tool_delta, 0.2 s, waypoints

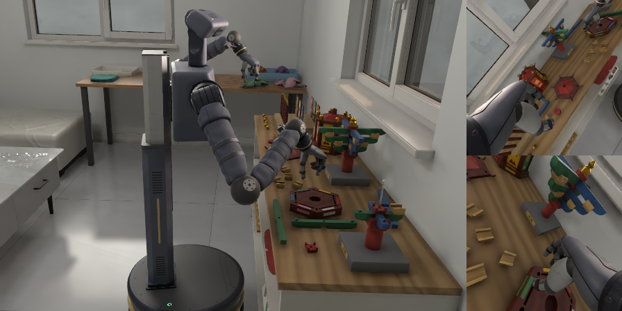R 315 607 1450, 1 100 -3, 86 0 51, 35, tips 15 12 124, 15 81 125, 7 44 74, -10 40 66, -21 39 60. L 93 363 2036, 0 100 0, -91 0 42, 21, tips 15 -22 124, 15 -72 125, 7 -44 74, -10 -40 66, -22 -39 59. Base. Camera 694, 1 35 94, 100 -3 0

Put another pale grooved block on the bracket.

R562497524499502473499t500500500m500500500r500500500l500500500 L500501500500500499499t500501500i500500500m500500500r500500500l500500500 B500500500
